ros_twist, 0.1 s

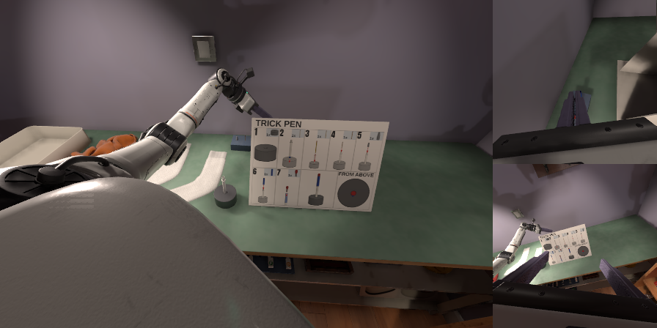R 366 -139 504, 58 57 -58, 46 -82 -34, 128. L 678 499 168, 68 -31 -67, -43 -91 -1, 4. Head 46 43. Camera 128 60 555, 50 53 -68, 72 -69 0

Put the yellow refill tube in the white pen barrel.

right_twist: {linear: {x: 0.000, y: 0.000, z: 0.000}, angular: {x: 0.00, y: 0.00, z: 0.00}}
right_gripper: {position: 0.128}
left_twist: {linear: {x: -0.214, y: 0.040, z: 0.074}, angular: {x: -0.05, y: 0.05, z: -0.28}}
left_gripper: {position: 0.000}
head: {pan: 0.00, tilt: 0.00}
